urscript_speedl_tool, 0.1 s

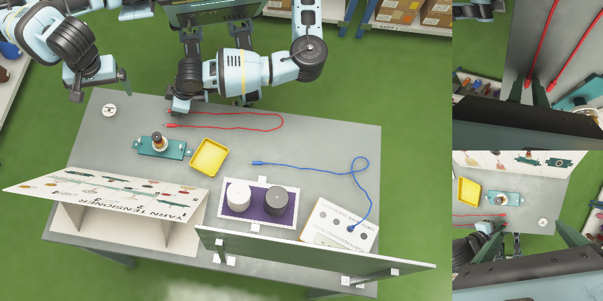R -327 831 497, 0 100 0, -99 0 -15, 110. L -191 1064 577, -34 94 2, -6 0 -100, 20. Camera 1080, -3 92 38, 100 3 0

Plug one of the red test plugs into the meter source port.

speedl(in_tool([0.000, 0.000, 0.000, 0.00, 0.00, 0.00]), a=5) # right
rq_move(0) # right
speedl(in_tool([0.000, 0.000, 0.000, 0.00, 0.00, 0.00]), a=5) # left
rq_move(210) # left
